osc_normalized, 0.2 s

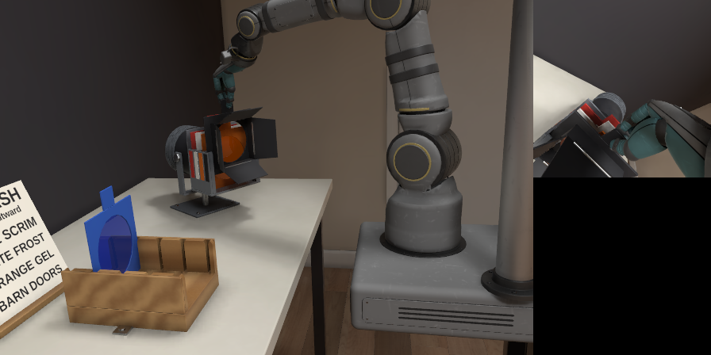R 488 -233 282, 5 -11 -99, 80 -59 11, 0, tips 12 33 104, 18 44 105, 3 45 105. Base. Camera 117 882 413, 24 -94 -26, -97 -23 -6

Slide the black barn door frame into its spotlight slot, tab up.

[-0.007, 0.001, -0.068, -0.065, -0.098, 0.009, 1.00, 0.000, 0.000, 0.000, 0.000, 0.000, 0.000, 0.000, 0.000, 0.000, 0.000, 0.000, 0.000]
